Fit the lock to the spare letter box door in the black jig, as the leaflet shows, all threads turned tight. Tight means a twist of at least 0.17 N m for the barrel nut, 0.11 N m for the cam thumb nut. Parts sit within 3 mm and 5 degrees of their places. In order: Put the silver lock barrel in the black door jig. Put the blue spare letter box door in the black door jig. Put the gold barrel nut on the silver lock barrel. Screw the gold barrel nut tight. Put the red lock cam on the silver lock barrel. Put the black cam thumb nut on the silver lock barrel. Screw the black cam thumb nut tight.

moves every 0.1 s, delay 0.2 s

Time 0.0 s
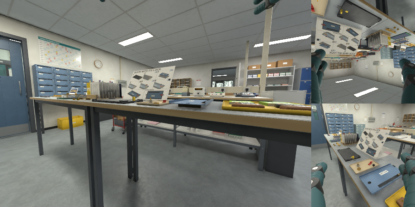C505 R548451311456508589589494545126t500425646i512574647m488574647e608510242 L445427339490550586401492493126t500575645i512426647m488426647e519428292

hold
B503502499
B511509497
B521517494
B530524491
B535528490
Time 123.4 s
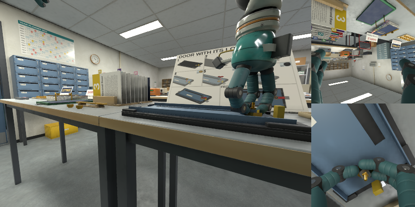C505 R547512303500600501588499547009t500485629i512502628m488520632e601454252 L399433336491550586400492495126t500575645i512426647m488426647e477405303

hold
Rt500513491i500509506m500478486
R501501499500502500500
R503502498499506500500
R504503498499509500500
hold
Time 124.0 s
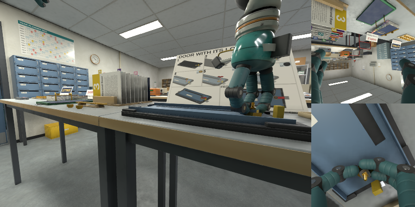C505 R547512304500600501588499547009t500485629i512502628m488520632e601454252 L399433336491550586400492495126t500575645i512426647m488426647e477405303

R504504498499503500500
hold
hold
R501500500500500500500
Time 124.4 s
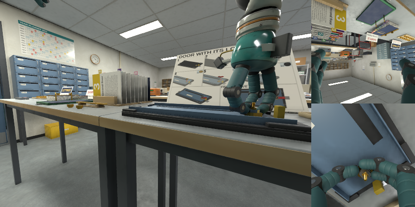C505 R547512303500600500592500540009t500485629i512502628m488520632e601454252 L399433336491550586400492495126t500575645i512426647m488426647e477405303

Ri500509507m500478485
hold
hold
R500500500500500500500
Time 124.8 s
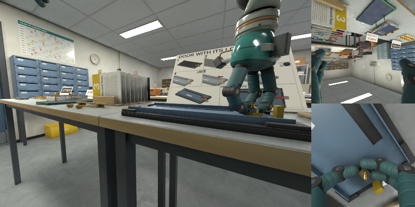C505 R547512304500600501592500540010t500484629i512504629m488520631e601454252 L399433336491550586400492494126t500575645i512426647m488426647e477405303

hold
Rt500513490i500506505m500478485
hold
Rt500512492i500505504m500482490
Rt500505497i500502502m500491496
Rt500499500i500501500m500501500
Rt500498500i500502500m500502500
Rt500496500i500504500m500504500
Rt500495500i500505500m500504500
Rt500491500i500518501m500510500
Rt500492500i500518501m500508499
Ri500515501m500503499
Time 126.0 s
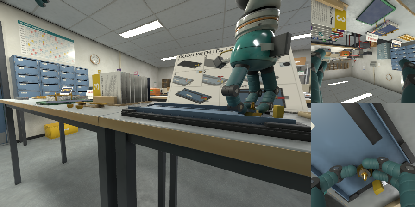C505 R547512304500600501592500540018t500480629i512508629m488523632e601454252 L399433336491550586400492495126t500575645i512426647m488426647e477405303

Rm500498499
Rm500496500
Ri500502500
Ri500501500
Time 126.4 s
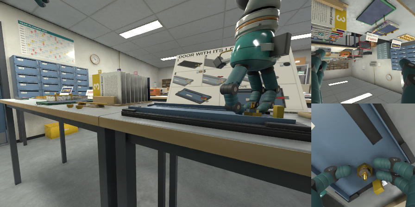C505 R547512304500600501592500540035t500473629i512524631m488528631e601454252 L399433336491550586400492495126t500575645i512426647m488426647e477405303

R501502499499495500500
R503503497499488499500
R503502497500478499500
R501500498500468500500
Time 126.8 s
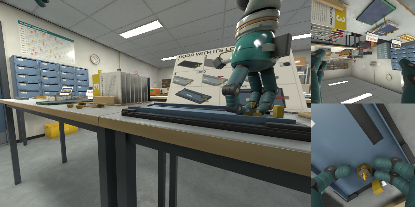C505 R547513303500600500589500545035t500473629i512525631m488526631e601455252 L399433336491550586400492495126t500575645i512426647m488426647e477405303

R500499499500464500500
R500499500500463500500
R500499499500463500500e500500500
R500499499500464500500
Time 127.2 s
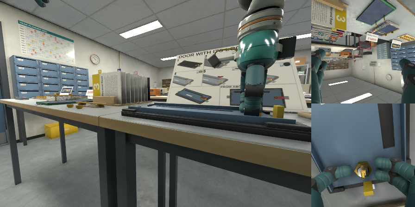C505 R547512303500600500552500585035t500473629i512525631m488525631e602457252 L399433336491550586400492495126t500575645i512426647m488426647e477405303

R500499499500470499500
R500500500500479499500
R500499500500488500500
hold
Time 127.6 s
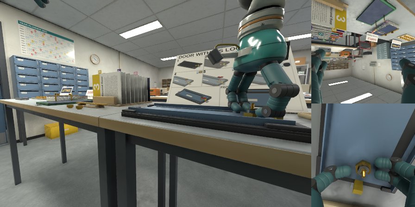C505 R547512302500600500514500599035t500473629i512525631m488525631e602458252 L399433336491550586400492495126t500575645i512426647m488426647e477405303

hold
R500502500500492500500
R500504500500485500500t500504500i500496500m500496500
R499503500500489500500t500505500i500495500m500495500
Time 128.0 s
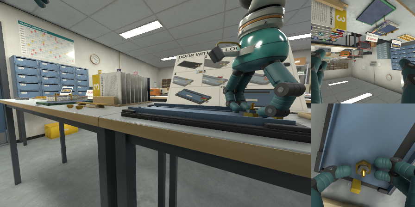C505 R547512302500600500505500600035t500473629i512525631m488525631e602458252 L399433336491550586400492495126t500575645i512426647m488426647e477405303

Ri500495500m500495500
R500500500500499500500t500503500i500495500m500495500
Rt500502500i500495500m500495500
Rt500502500i500495500m500495500
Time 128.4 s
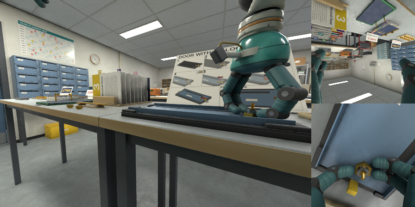C505 R547513302500600500492500600026t500477629i512521631m488521631e602459252 L399433336491550586400492495126t500575645i512426647m488426647e477405303

Rt500503500i500495500m500495500
Rt500504500i500495500m500499500
Rt500499500i500495500
Ri500495500
